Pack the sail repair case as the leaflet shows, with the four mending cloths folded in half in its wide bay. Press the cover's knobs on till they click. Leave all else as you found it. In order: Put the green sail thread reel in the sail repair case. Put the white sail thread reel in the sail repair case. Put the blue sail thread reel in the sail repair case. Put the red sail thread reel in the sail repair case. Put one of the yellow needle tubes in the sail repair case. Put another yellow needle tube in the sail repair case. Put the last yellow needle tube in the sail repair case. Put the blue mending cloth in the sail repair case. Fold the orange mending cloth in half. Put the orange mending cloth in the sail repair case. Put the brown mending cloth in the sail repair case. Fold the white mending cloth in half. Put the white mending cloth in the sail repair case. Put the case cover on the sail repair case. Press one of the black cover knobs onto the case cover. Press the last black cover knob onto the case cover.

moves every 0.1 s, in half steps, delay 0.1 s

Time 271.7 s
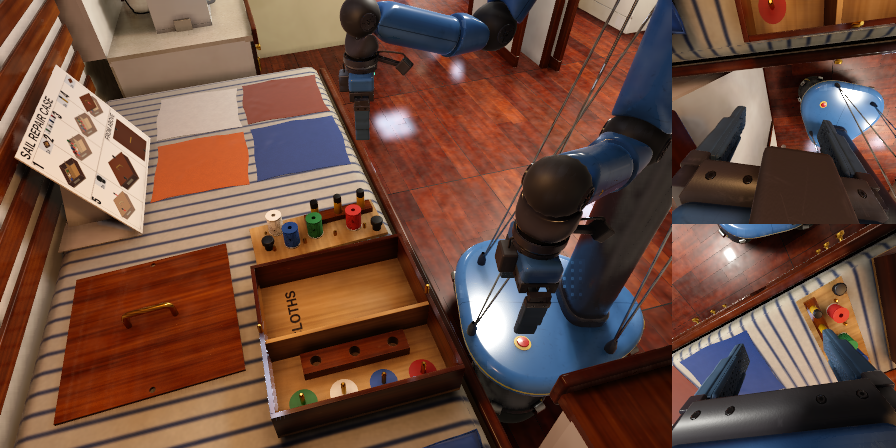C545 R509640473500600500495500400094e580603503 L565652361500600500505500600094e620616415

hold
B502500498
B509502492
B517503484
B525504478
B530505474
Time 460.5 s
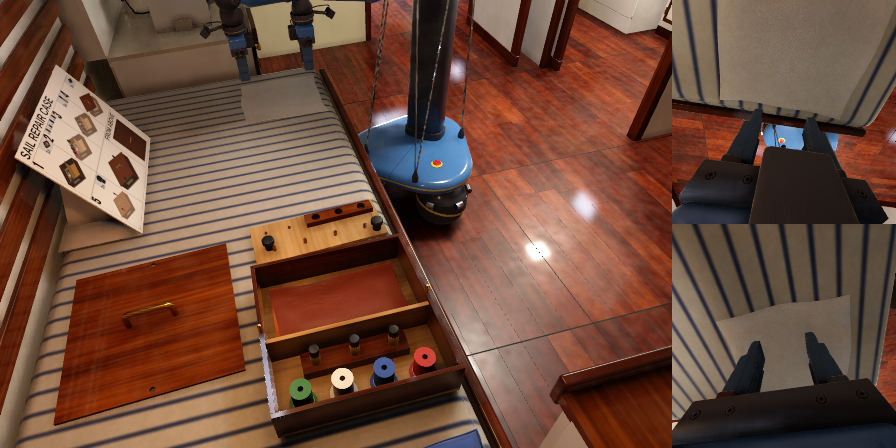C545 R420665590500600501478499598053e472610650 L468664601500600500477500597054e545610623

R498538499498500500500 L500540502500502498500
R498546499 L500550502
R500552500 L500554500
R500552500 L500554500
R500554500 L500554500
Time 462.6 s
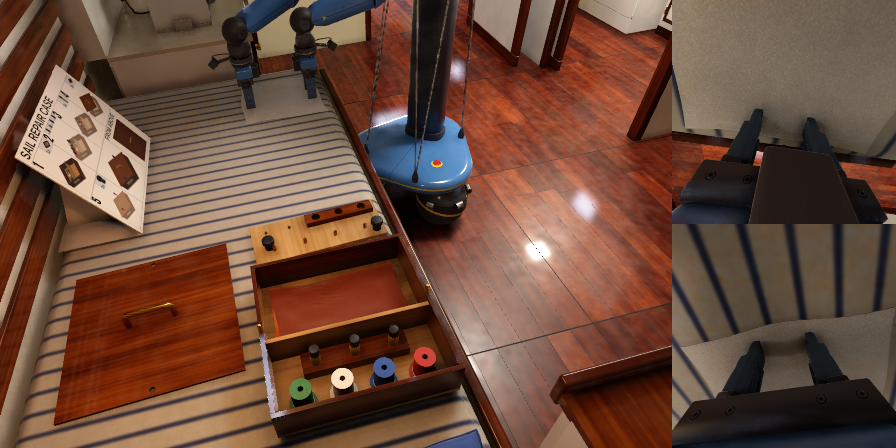C545 R419688590500600500478500598053e470607647 L468689601500600500478500598053e541605622

L500506500500500500490
L500506500500500500490
hold
R500506502500500500497 L502508500500500500497
hold
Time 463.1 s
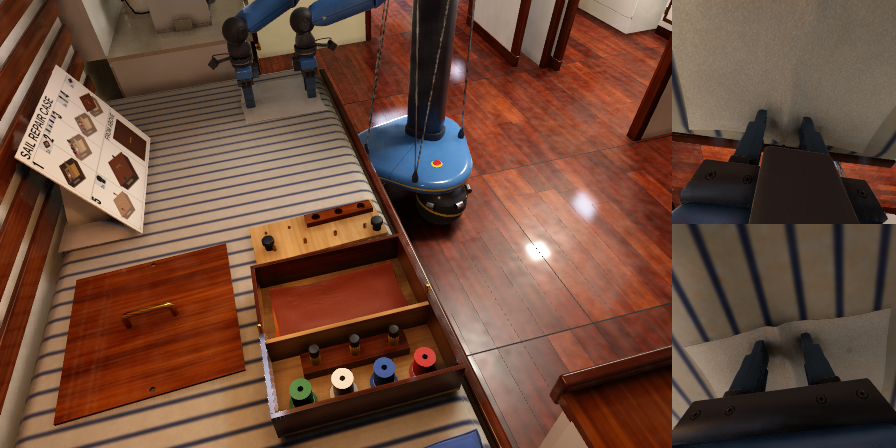C545 R419688589499600500478500598040e470608647 L468689601500600500478500598044e541606621

R500508502
hold
R500508502501500498490 L502506500500500498490
hold
R500508500500500498497 L502508500500500500497
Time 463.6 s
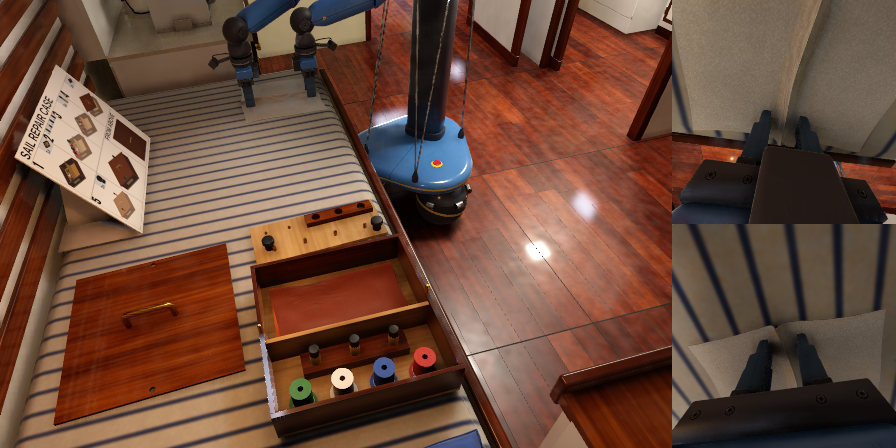C545 R419688589500600500478500598031e470607647 L468689601501600500478500598031e541605621

hold
R500508502500500500490 L502508500500500500490
R500506502
R502506500501500498497 L502508500500500500497
hold
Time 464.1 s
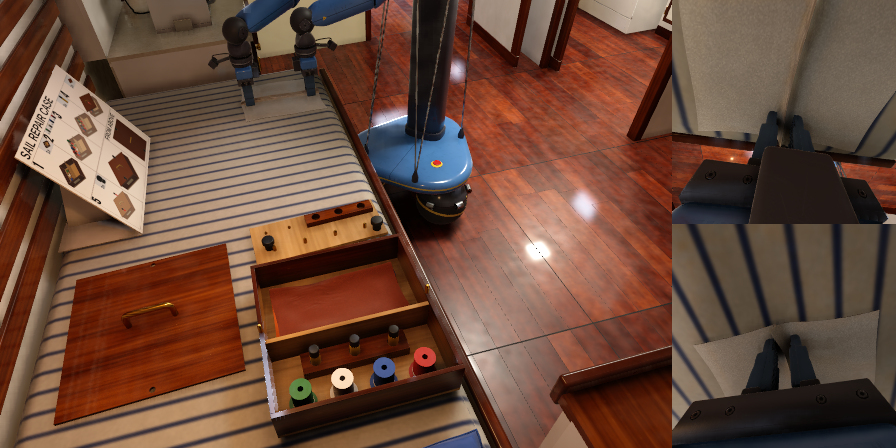C545 R419688590499600500478500598016e470607647 L468689601500600500478500598017e541606622

R500508500500500500492 L502510500500500498492
R500508502500500500492 L502510501500500498492
R500506502500500500495 L502508501500500500495
L502510500
R500508502
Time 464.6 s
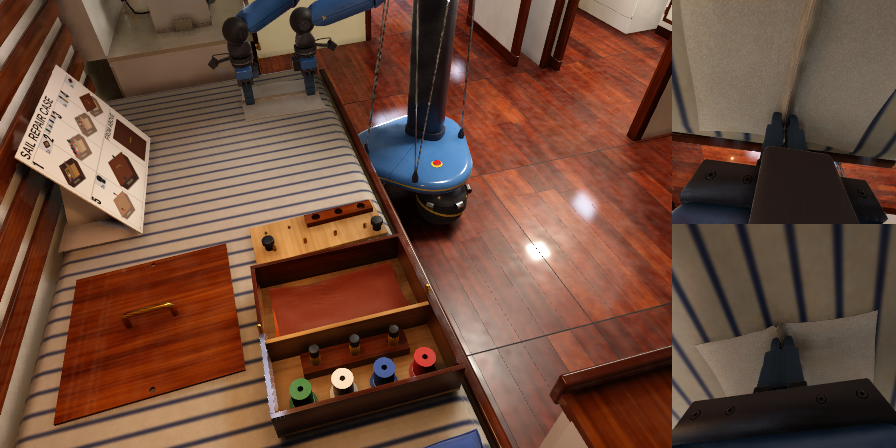C545 R419688589499600499478500598002e470608648 L468689601500600500478500598007e541605622

hold
L504508499
hold
L502508500500500500490
hold
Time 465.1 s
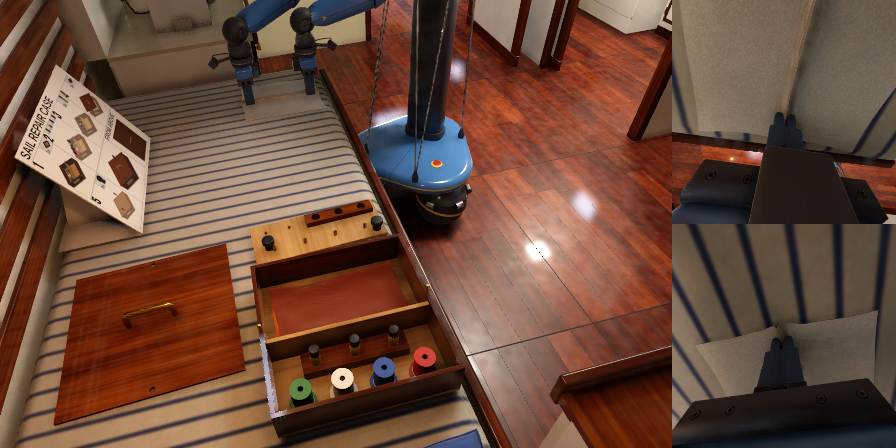C545 R419688589499600499478501598002e470608648 L468689601500600500478500598002e541606622

hold
R500492502501498498500 L504492499
R500474502 L504474499
R500454500 L500454500
R500440500 L502442501
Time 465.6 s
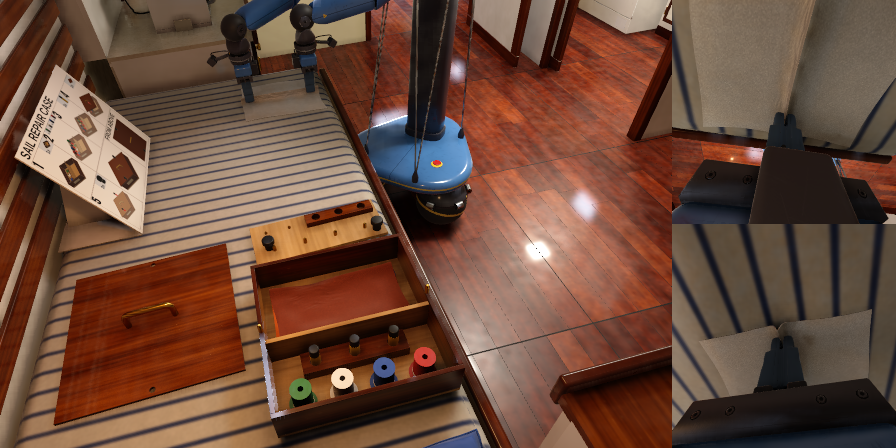C545 R419683589500600500477500597002e471610649 L468683601500600500478500598002e544609622

R502436500 L502438501
R502438500502498500500 L500438502500498498500
R500440498 L500440498
R499440494 L501440496
R500442490 L501442489502498500500
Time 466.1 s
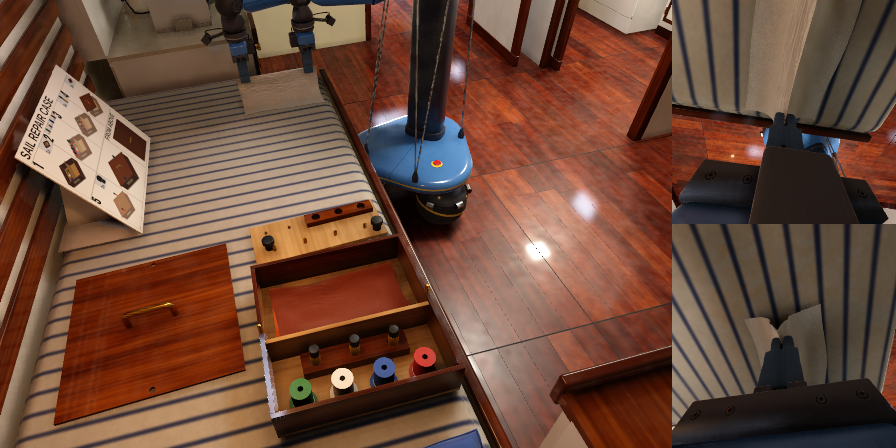C545 R419666589500600500477500597002e472610649 L469666600500600500477501597002e545610623

R502442483500498500500 L501442485
R503442479 L502442483
R501442477500498500500 L502442483500498500500
R501442479 L502442481
R502442481 L502444483499500502500
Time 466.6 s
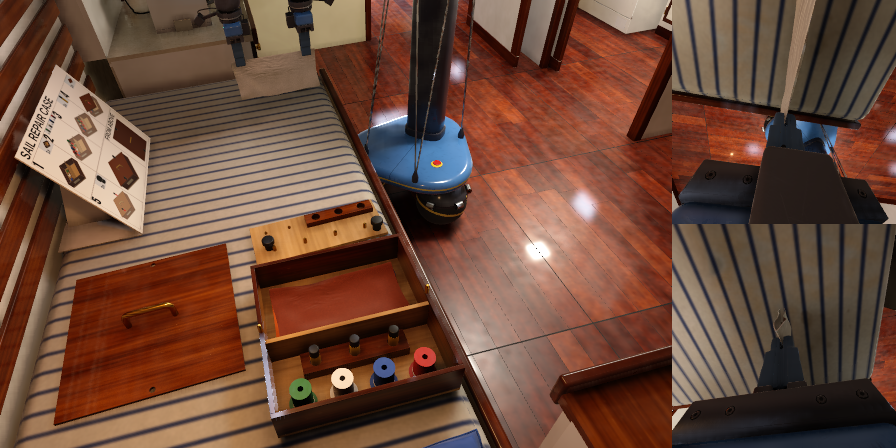C545 R420650584500600500475500597002e470605644 L469650596500600500476500597002e543607620

R500448484 L502448485499500502500
R501452485 L502454485499500502500
R501464487 L501464487
R500476492 L502476491
R499488496
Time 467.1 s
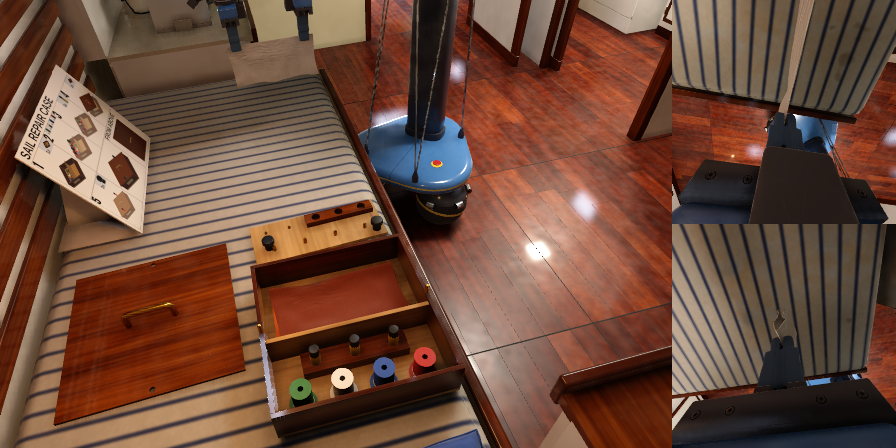C545 R420639580500600500475500597002e468601640 L469639592498600499476500597002e542605618

L500496500
R500500500
L502500501500500502500
hold
hold
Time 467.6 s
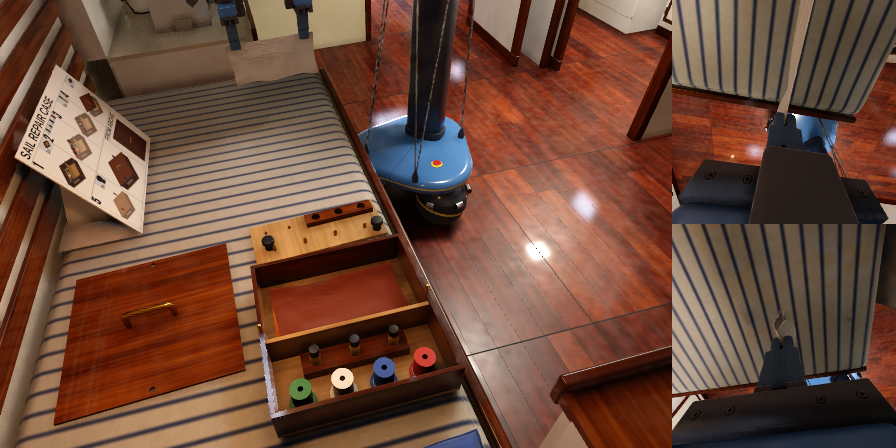C545 R420639580501600500475500597002e468600640 L469639592497600499476500597002e542606618

L500500500
hold
B501501500
B503503500
B505505500
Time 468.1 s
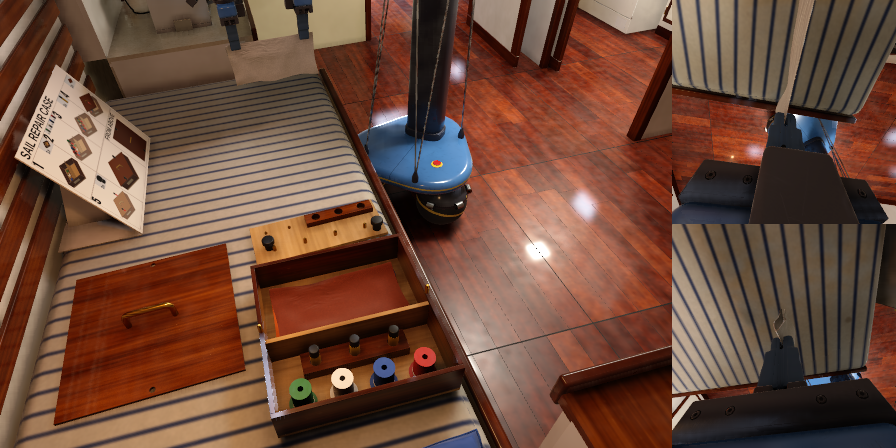C545 R420639579501600500475500597002e468600640 L469639592497600499476500597002e543605617

B506506500
B508508500
B510510500
B512512499
B513514499
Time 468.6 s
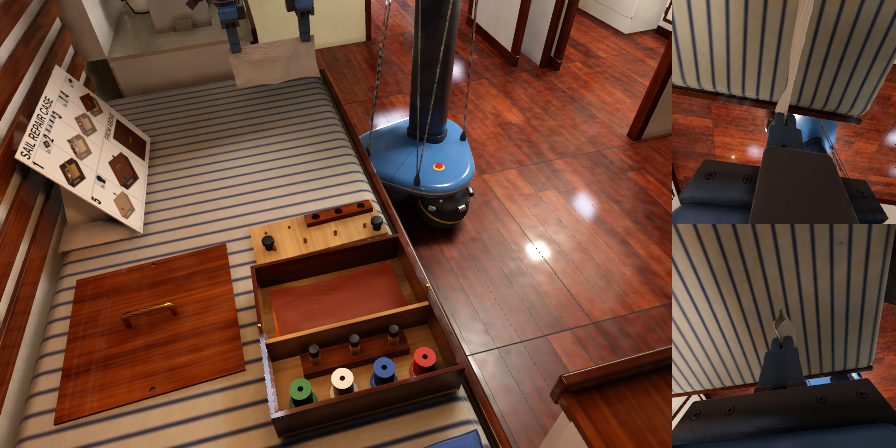C545 R422639573501600500475500597002e470600633 L471639585497600499476500597002e544605610

B515515500
B517517500
B519518500
B520520500
B522522500
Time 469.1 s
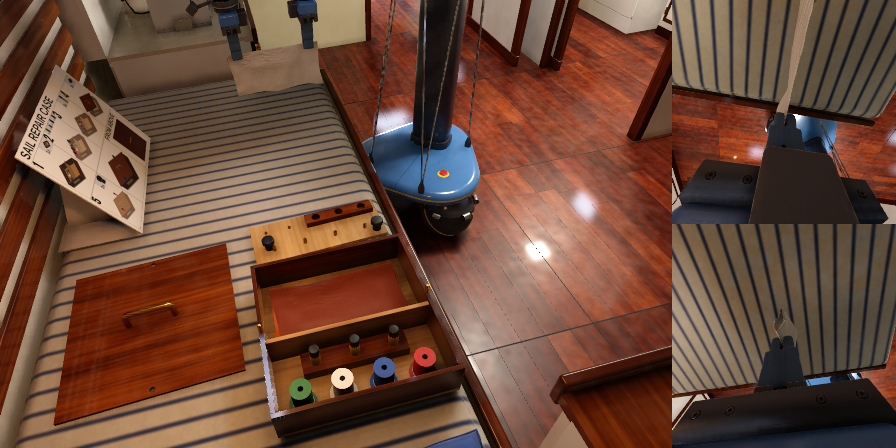C545 R425639560501600500475500597002e473600620 L474639572497600499476500597002e547605597

B523523499
B524524499
B525526500
B527527500
B528528499
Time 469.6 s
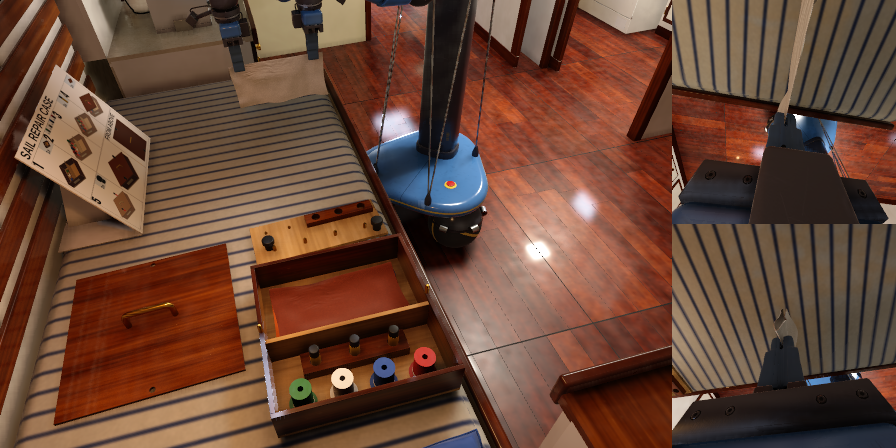C545 R429639541501600500476500597002e478600601 L478639553497600499476500597002e552605578

B529529499
B530530499
B532531500
B532532500
B533533499
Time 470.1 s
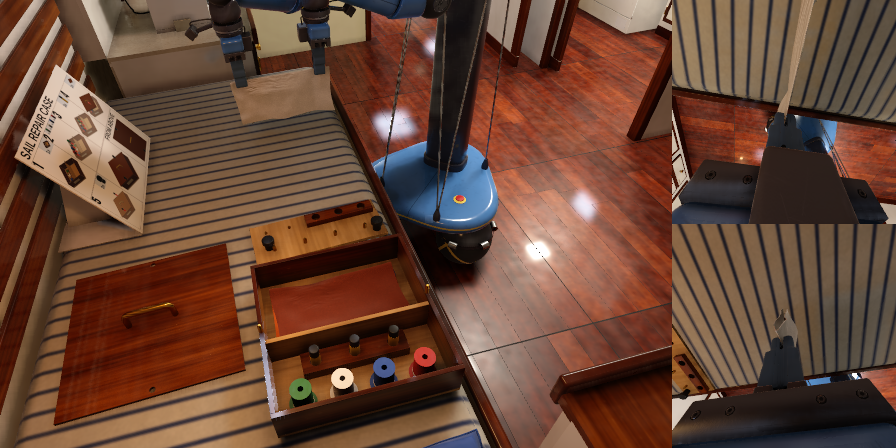C545 R435639518501600500476500597002e483600578 L484639530497600499476500597002e557605555

B533534499
B534534499
B534534500
B535535499
B535535499
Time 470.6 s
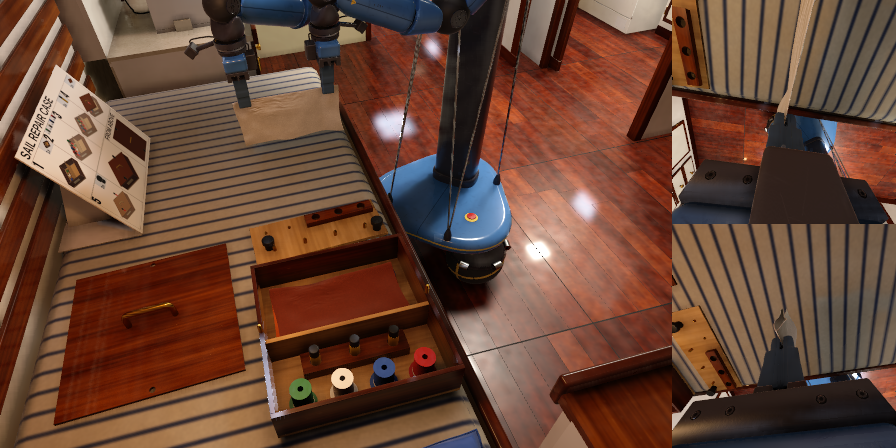C545 R441639493501600500476500597002e489600553 L490639505497600499477500597002e564605530

B535535499
B535535500
B536536500
B536536499
B535535499
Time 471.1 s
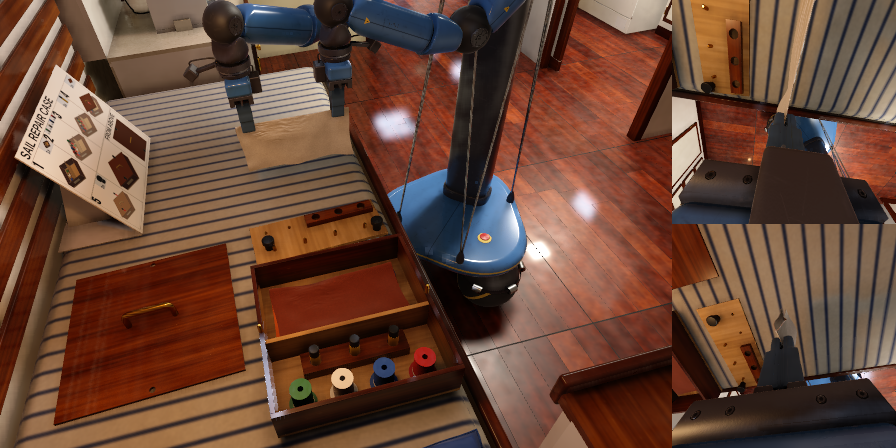C545 R447639466501600500476500597002e496600526 L496639478497600499477500597002e570605503

B534534499
B534534500
B534534499
B534534499
B533533499
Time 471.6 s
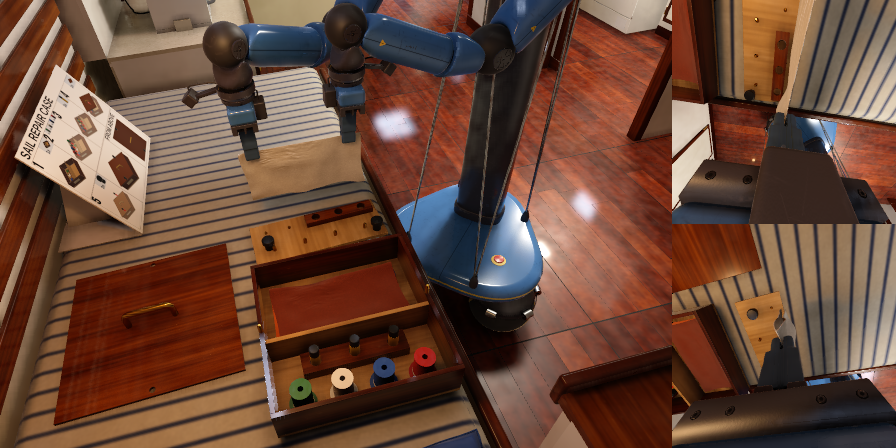C545 R453639441501600500477500597002e502600500 L502639452497600499477500597002e576605477

B532532500
B531531500
B530530500
B529529499
B528528499
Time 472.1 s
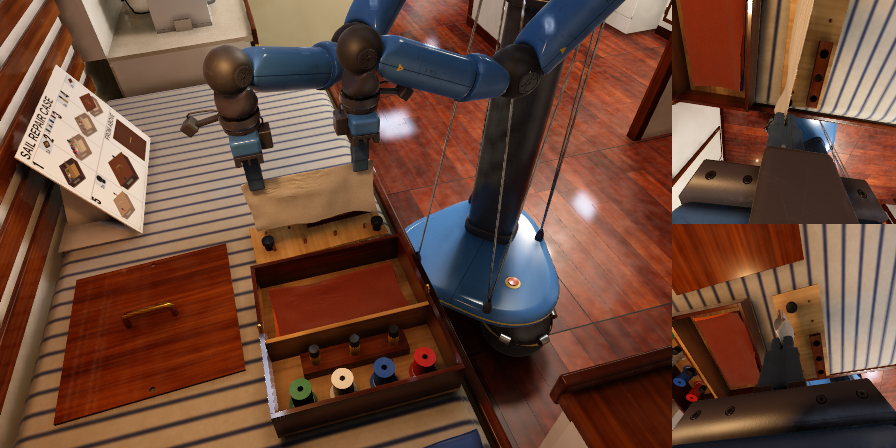C545 R458639417500600500477500597002e507600477 L507639429497600499477500597002e581605453

B527527499
B525525500
B524524500
B523523500
B521522499
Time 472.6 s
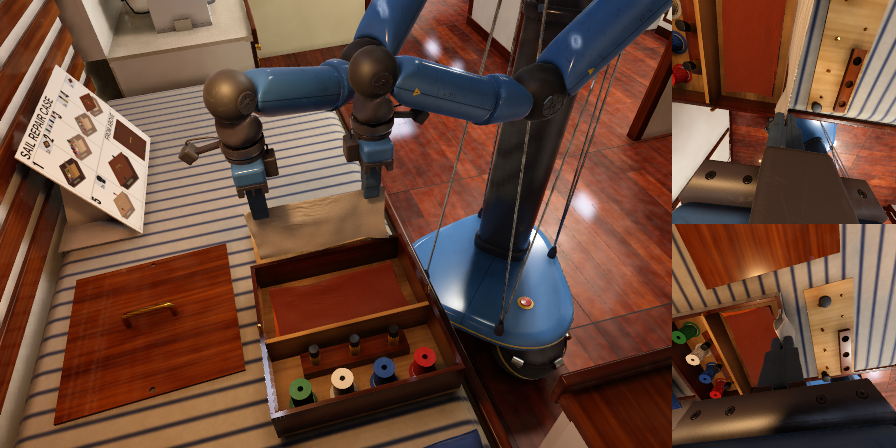C545 R462639399501600500477500597002e511600458 L512639410497600499478500597002e585605434

B520520499
B518518500
B517516500
B515515500
B513513499
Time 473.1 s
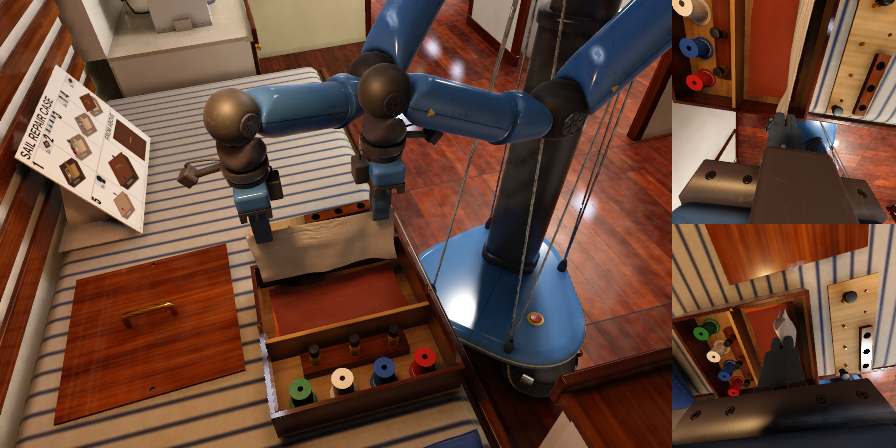C545 R465639385500600500477500597002e514600445 L515639396497600499478500597002e588605421

B511511500
B510510500
B508508500
B506506500
B504504500
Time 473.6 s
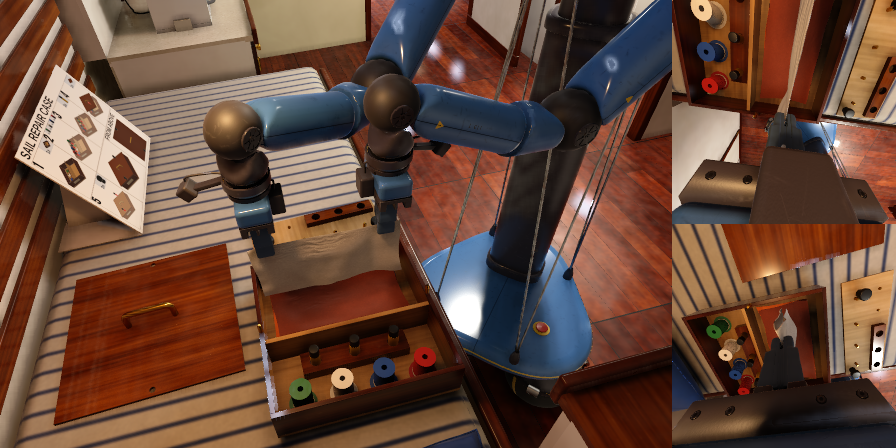C545 R467639378500600500477500597002e516600438 L516639390497600500478500598002e590605414

B502503500
hold
hold
hold
hold
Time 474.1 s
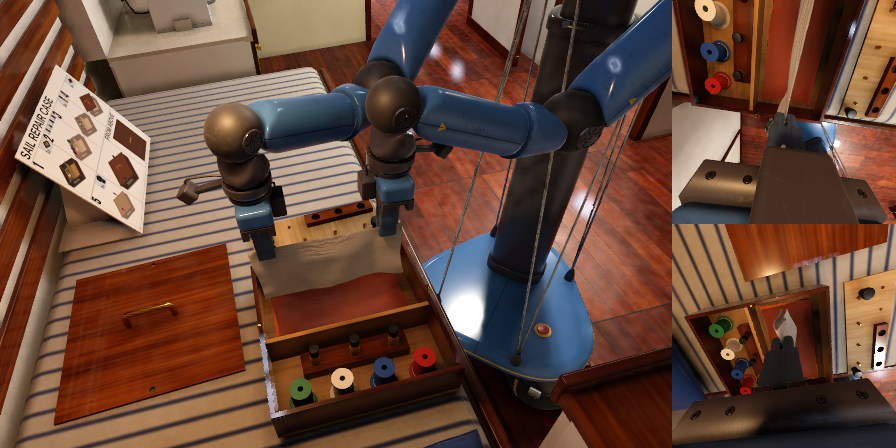C545 R467639378500600500477500597002e516600437 L516639389497600499478500598002e590605413

hold
hold
hold
R504500493 L505500495
R508504484 L507504486
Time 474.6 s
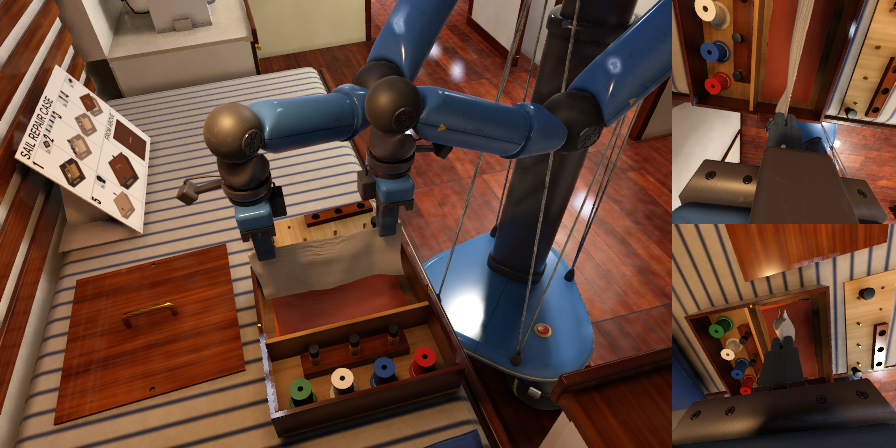C545 R468639377501600500477500597002e516600437 L517639389497600499478500598002e590606413

R512510474500498500500 L511510479500498498500
R515516469 L516516473
R515520468500498500500 L515520469501498498500
R513524468 L514524472501496498500
R512528472 L510526475
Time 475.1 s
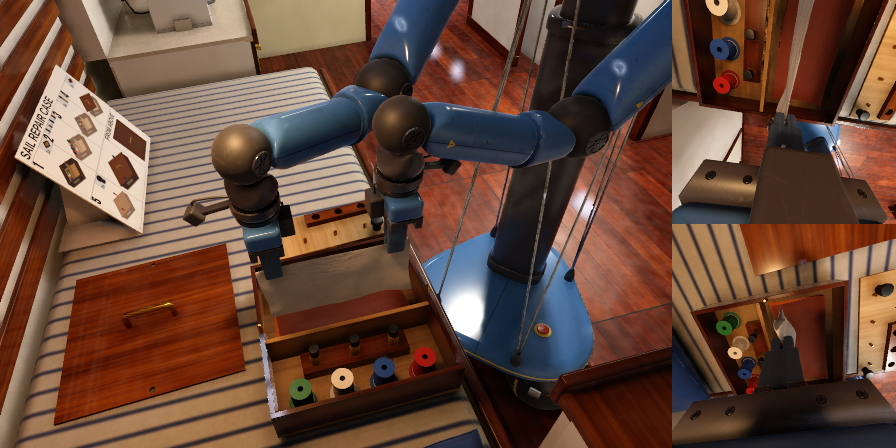C545 R471644369501600501476500597002e518597432 L520644381499600500476500597002e592606410

R509532477499498502500 L509532477500498498500
R505534480 L506534482
R503536487 L503536487500500498500
R500536498499500502500 L501538498
R498536509 L498536509
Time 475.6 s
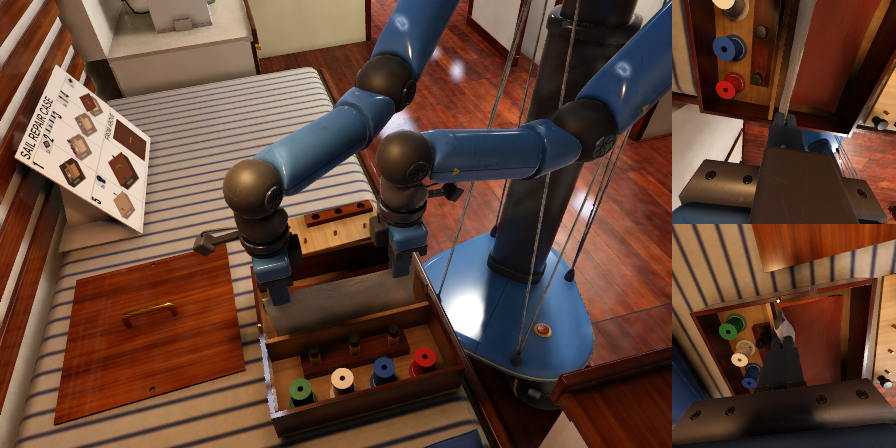C545 R472653365499600500475500597002e519595431 L521654377500600500475500597002e594607409

R495534520 L495532520500500498500
R492530527498500500500 L494530526
R493528531498500499500 L493526531498500499500
R494526532498500499500 L494526532496500499500
R493526531496500499500 L493526531
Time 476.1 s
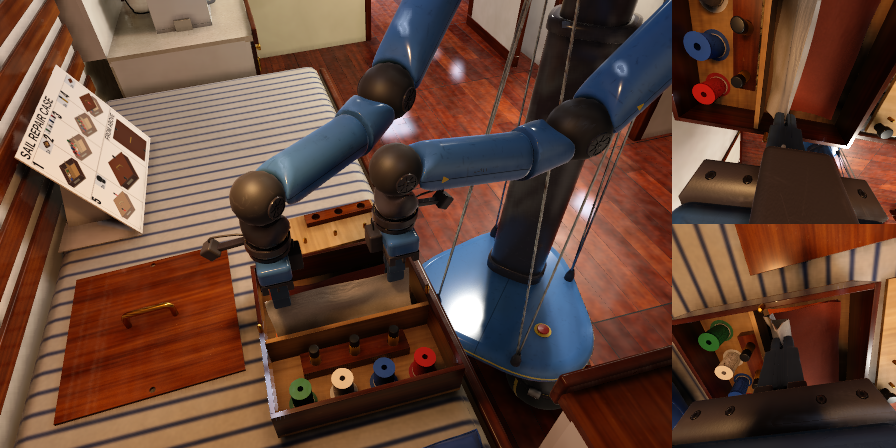C545 R471662372500600498475502597002e519602437 L520662384502600498475502597002e594608413

R493526531 L493528531496500501500
R493526529498500500500 L493528529
R493528529496500499500 L493528529496500499500
R493528529496500499500 L493526529
R493528529496500499500 L493526531496500499500
